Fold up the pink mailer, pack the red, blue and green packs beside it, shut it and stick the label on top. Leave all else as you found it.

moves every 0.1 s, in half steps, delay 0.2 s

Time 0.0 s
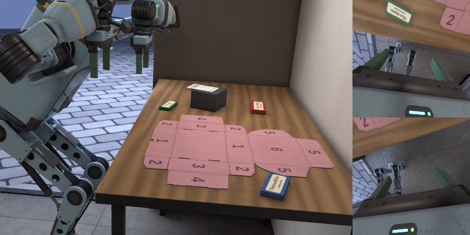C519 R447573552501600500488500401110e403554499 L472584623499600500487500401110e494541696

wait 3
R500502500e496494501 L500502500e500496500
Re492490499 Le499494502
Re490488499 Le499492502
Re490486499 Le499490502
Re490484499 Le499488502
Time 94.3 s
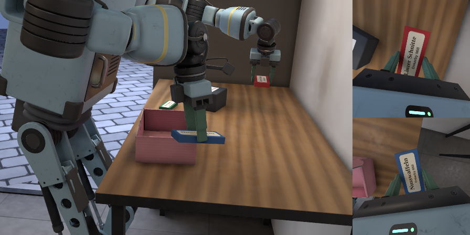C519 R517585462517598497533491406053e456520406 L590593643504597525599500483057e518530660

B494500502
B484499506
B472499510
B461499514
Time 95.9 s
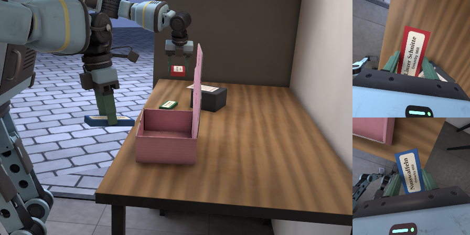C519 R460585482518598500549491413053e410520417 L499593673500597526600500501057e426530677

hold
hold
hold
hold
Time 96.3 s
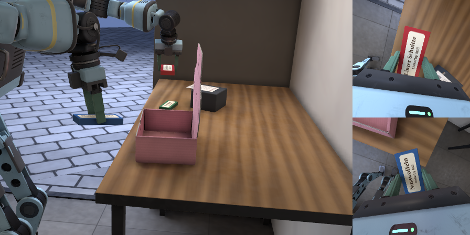C519 R458585483518598500550491414053e408520417 L496593674499597526600500502057e423530677

hold
hold
hold
hold
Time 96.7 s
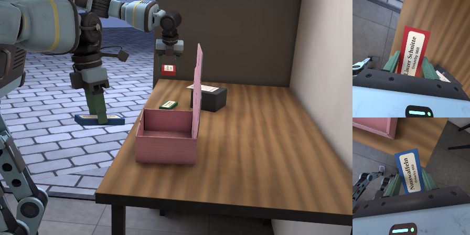C519 R458585483518598500550491414053e408520417 L496593674499597526600500502057e423530677

hold
R537512508501514496500 L497498453500518500500
R579526515502530494500 L493498405502536501500
R598532517502536494500 L491500386501542503500
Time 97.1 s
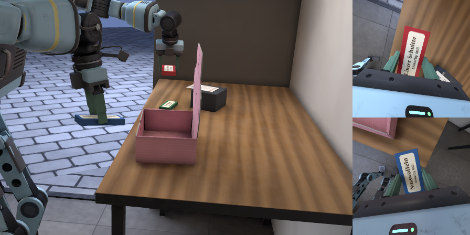C519 R458586483518598500549491413053e410520418 L496593673500597526600500501057e423531677

R596530516501534492500 L490498387501542503500
R593528518501534492500 L488496389501542503500e521502480
R592528520502536492500e556518554 L483496389501542503500e525500476
R593530518502536492500e553518557 L486494388501542503500e526504471
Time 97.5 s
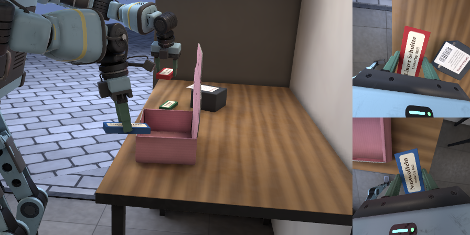C519 R479592486522597496525490404053e423526428 L494593648507596526595502469057e426532674

R587528516501532492500e547518557 L486494388501542503500e529508463
R553518511500520494500 L486496388501542503500e532508460
R520504504 L486496388502542501500e534506454
L489498387502542501500e536506447
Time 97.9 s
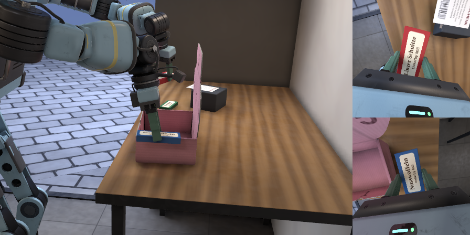C519 R498599490525596491499491400053e433529439 L490592621514596524578504438057e432534666

L495498387501542503500e537506438
L499504386501542503500e537508432
L504504386499542502500e534504427
L508506387499542502500e534504423
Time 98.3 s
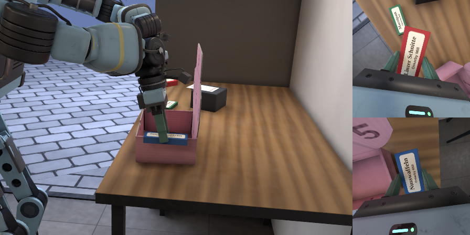C519 R498599490526596491499491400053e433530439 L489592600519596520558506419057e440535653

L514510387502542501500e530502415
L521516389502542501500e527504412
L531514392502542501500e522500408
L534522395501542503500e515502404
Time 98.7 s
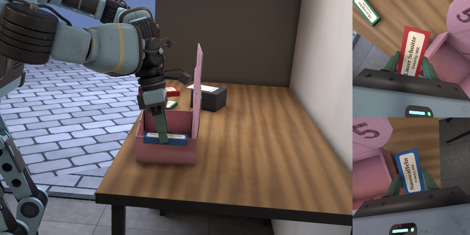C519 R498599490526596491499491400053e433529439 L491594575524596514529507405057e447536635

L536518402500540500500e509500408
L522510440500524500500
L506506481500508500500
hold
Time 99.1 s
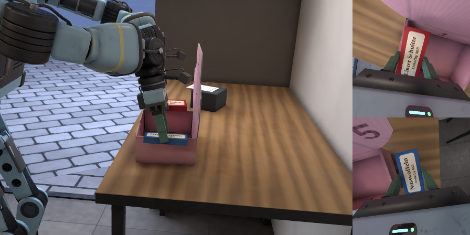C519 R499598490526596491499491400053e433529439 L498598554526596508500508400057e449536616

hold
hold
hold
L504536501
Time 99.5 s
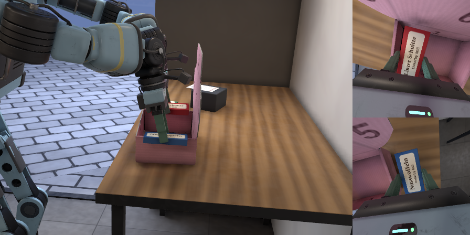C519 R498599490526596491499491400053e433529439 L498598553526596507499508400057e449536616

L508574502
L506588502
L503576499
L500558500
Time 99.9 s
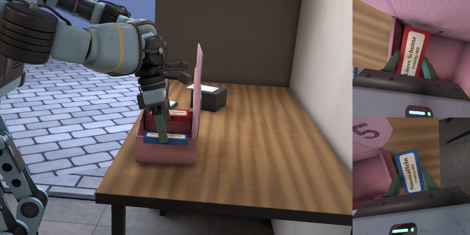C519 R498599490526596491499491400053e433530439 L500611553526596507499508400057e446542613

L499538502500500500509
L500516500
hold
hold
